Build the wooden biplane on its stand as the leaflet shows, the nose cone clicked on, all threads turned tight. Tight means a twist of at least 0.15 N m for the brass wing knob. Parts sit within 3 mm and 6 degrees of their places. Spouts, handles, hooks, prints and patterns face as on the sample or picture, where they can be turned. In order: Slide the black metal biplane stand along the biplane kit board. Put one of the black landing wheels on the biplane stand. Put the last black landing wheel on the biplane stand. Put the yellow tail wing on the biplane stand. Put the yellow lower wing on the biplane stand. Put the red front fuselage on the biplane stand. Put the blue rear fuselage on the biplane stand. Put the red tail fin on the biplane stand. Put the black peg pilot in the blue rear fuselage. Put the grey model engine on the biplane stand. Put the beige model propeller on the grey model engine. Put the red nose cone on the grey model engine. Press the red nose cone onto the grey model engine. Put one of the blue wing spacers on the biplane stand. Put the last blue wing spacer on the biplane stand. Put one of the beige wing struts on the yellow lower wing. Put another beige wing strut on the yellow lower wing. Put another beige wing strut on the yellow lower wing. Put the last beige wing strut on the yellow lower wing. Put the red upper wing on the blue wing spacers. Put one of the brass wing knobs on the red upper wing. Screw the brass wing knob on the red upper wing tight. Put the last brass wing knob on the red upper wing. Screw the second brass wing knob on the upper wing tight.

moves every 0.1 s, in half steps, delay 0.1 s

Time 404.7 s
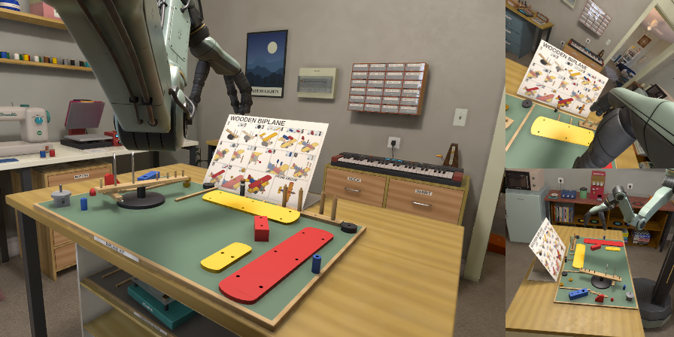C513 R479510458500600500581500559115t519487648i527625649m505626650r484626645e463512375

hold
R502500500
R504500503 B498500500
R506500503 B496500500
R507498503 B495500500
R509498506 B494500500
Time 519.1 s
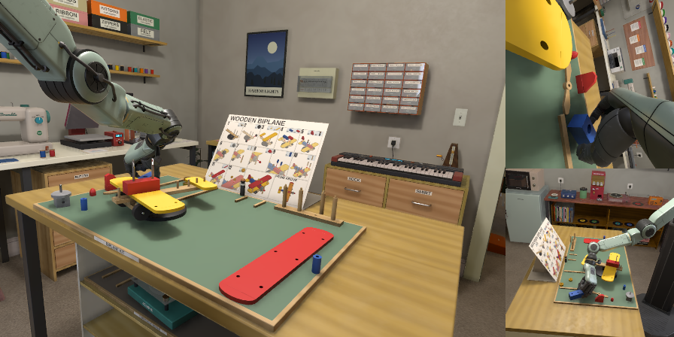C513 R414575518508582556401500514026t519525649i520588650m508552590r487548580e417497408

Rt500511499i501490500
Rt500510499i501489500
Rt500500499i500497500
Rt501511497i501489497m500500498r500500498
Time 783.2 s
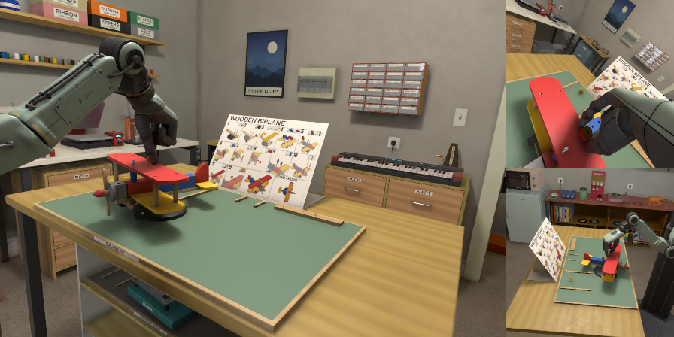C513 R440543452501600501532499595000t503542649i537569650m509553582r486550572e391532364

Rt509505500i495493498
Rr500499501
Rt509504499i495494497
Rt510504498i494494497
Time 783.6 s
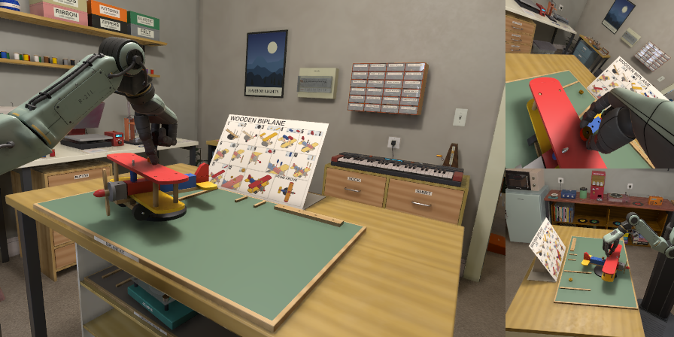C513 R440543452501600501532499595000t506542649i534569650m509553584r486550573e391532364

Rt511505498i493494497
Rt512506498i493493497m500500501r500500501
Rt512507498i494493497
Rt512509498i495492497
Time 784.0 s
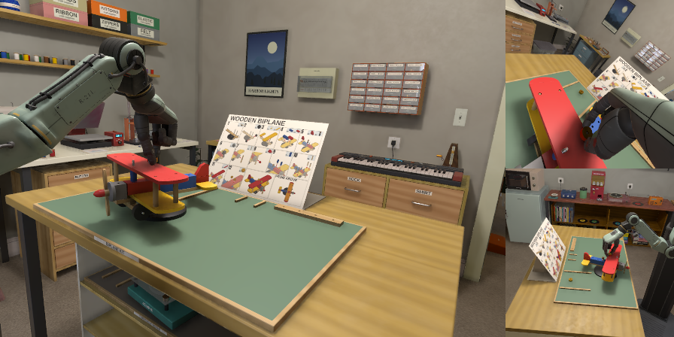C513 R440543453501600501532499595007t512538649i526573650m509553584r486549574e391532364

hold
Rt505498500i498501500
Rt503495500i499504500
Rt503495500i500504500
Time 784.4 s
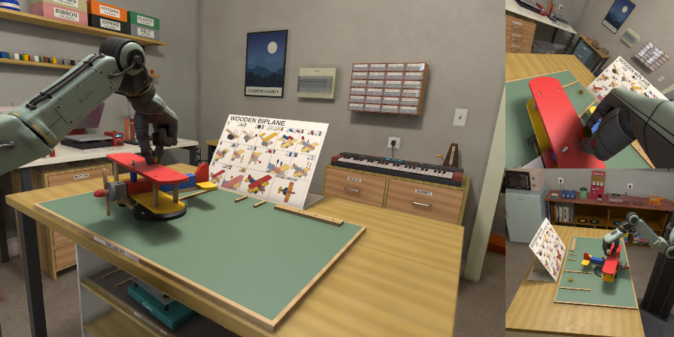C513 R440543452501600500532499595010t517535649i521576650m509554585r486549574e391532364

Rt498497500i504503500
Rt490501500i510499500
Rt485506500i514494500
Rt486508500i513492500
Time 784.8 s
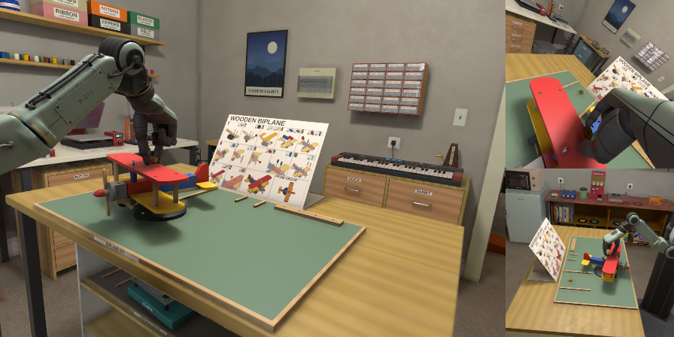C513 R440543452501600501532499595014t512533649i529578650m509554585r486549574e391532364

Rt493509499i506492499
Rt502509499i498491498
Rt508510499i494490497
Rt510506500
